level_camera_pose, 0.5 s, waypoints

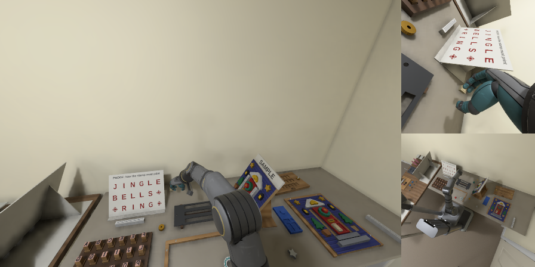R -119 563 553, 7 94 33, -98 0 21, 29, tips 13 18 104, 20 60 105, 5 61 105. Base. Camera 643, 0 39 92, 100 0 0
R470641388507594533402500521029t500500500i500500500m500500500 B500500500

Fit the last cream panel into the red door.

R458642402496589546400500491030
